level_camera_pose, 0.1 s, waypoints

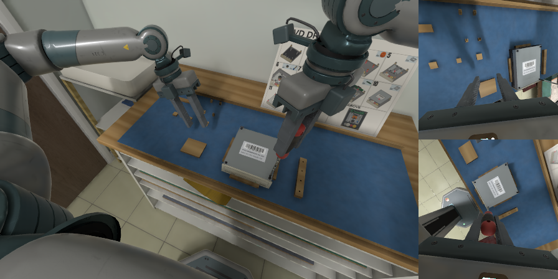R 167 307 241, 0 100 -1, 87 0 50, 32. L -43 430 430, 37 92 -16, 84 -40 -38, 50. Camera 509, 0 77 64, 100 0 0
R542577310500600499587500550032 L489608358537592484584460462050

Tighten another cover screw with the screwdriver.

R542579310501600499582500557023
